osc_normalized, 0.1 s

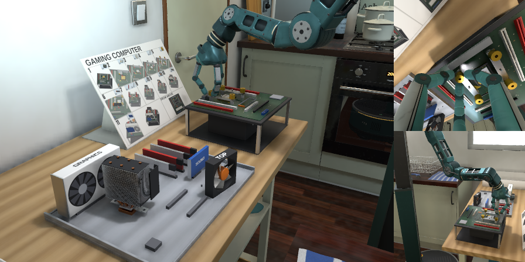R 435 -345 141, -1 0 -100, -99 15 1, 22, tips 0 -20 152, 17 10 152, -16 9 152. Base. Camera 487 759 488, 0 -91 -41, -100 0 0

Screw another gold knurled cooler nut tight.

[0.000, 0.000, 0.000, -0.001, 0.003, 0.325, 0.58, 0.000, 0.000, 0.000, 0.000, 0.000, 0.000, 0.000, 0.000, 0.000, 0.000, 0.000, 0.000]
